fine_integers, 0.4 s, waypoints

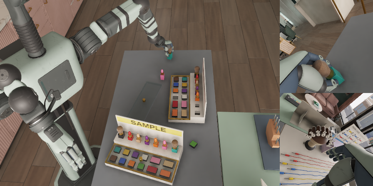R 462 -187 449, 0 0 -100, 100 0 0, 81, tips 13 -10 103, 18 89 104, 3 90 105, -11 90 102. L 112 725 37, 17 3 -99, 19 -98 0, 22, tips 13 -22 105, 20 -56 106, 6 -57 105, -8 -34 55. Base. Camera 938 -328 1120, -51 47 -72, 75 65 -10
46224,-18668,44898,-22211,-22205,27,8060,1252,-1034,10329,1775,8898,10428,330,8962,10528,-1055,8989,10218,11182,72519,3657,-31011,-2923,-2680,2191,1263,-2204,10473,2011,-5641,10551,554,-5669,10546,-820,-3368,5519,0,0,0

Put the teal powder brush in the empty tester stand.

46224,-18658,44902,-22217,-22210,14,8060,1251,-1032,10330,1776,8897,10428,329,8961,10529,-1056,8988,10219,11432,72369,5172,-30998,-3062,-2670,476,1370,-3635,10049,1906,-4982,10346,455,-5014,10243,-820,-3368,5220,5,8,1
